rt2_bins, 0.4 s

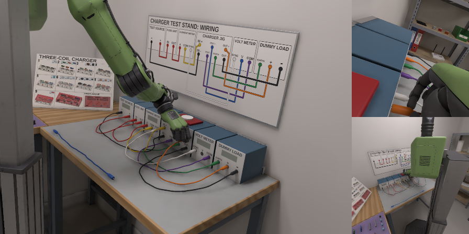R 262 -544 65, 7 -25 -96, -79 -60 11, 0, tips 11 38 105, 20 54 109, 7 45 63, -10 43 56. Base. Camera -874 -534 536, 95 2 -31, 6 -99 11

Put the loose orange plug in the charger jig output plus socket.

0 123 133 127 128 128 128 255 128 128 128 128 128 128 128 128 128 128 128 128 128 128 128
